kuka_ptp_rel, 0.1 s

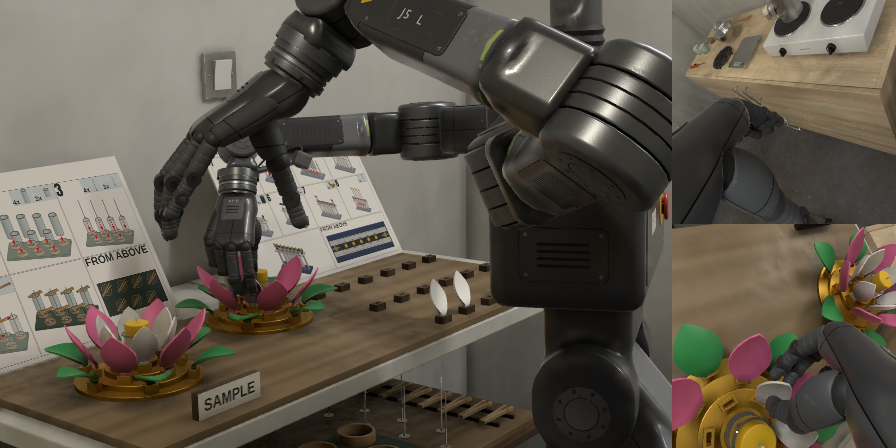R joints 84 36 -84 69 105 -82 -68, 527 -207 87, 1 -25 -97, -17 96 -24, 15, tips 15 32 125, 24 62 126, 6 62 126, -10 41 65, -22 40 58. L joints 67 119 -29 137 96 -86 57, 243 424 316, 0 0 -100, -87 -50 0, 96, tips 15 12 123, 21 -106 124, 4 -106 125, -13 -107 122, -28 -104 102. Torso joints 318. Base. Camera -193 1332 504, 34 -92 -19, -94 -34 -3

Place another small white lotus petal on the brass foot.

R: PTP_REL {A1 0.66, A2 -0.05, A3 0.43, A4 0.15, A5 0.14, A6 -0.83, A7 0.51}
L: PTP_REL {A1 -0.03, A2 -0.03, A3 0.13, A4 -0.04, A5 0.05, A6 -0.08, A7 0.00}
